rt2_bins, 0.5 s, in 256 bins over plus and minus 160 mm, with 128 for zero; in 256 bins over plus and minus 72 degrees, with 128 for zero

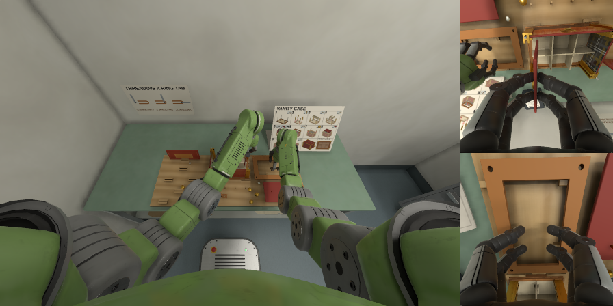R 566 -268 65, -1 0 -100, -100 0 1, 34, tips 18 -25 146, 18 25 147, -18 25 146, -18 -25 146. L 559 -82 244, 25 -3 -97, 9 100 -1, 0, tips 18 6 146, 18 -8 146, -18 -8 146, -18 7 146. Base. Head 0 56. Camera 106 -2 874, 56 0 -83, 0 -100 0

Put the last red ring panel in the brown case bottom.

0 128 128 128 128 128 128 186 128 128 128 128 128 128 128 128 128 128 128 128 130 114 111 128 128 134 255 128 128 128 128 129 127 128 128 129 128 128 129 128 128 128 128 128
